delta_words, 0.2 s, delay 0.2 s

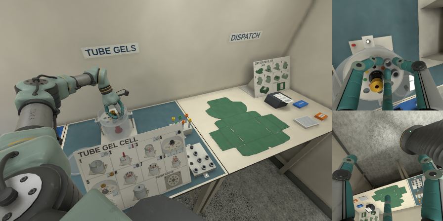R 541 203 -95, 0 100 0, -84 0 54, 142, tips 0 -82 147, 71 41 147, -71 41 147. L -264 527 574, 25 96 -16, 63 -29 -72, 25, tips 0 21 146, 18 -10 146, -18 -11 146. Base. Head 33 40. Camera 1549, 0 65 76, 100 0 0

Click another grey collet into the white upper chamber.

R right 1 tipaway 0 L up 12 near 1 tipaway 2 tipleft 1 close 5t500502500i495503501m504503501 B500500500
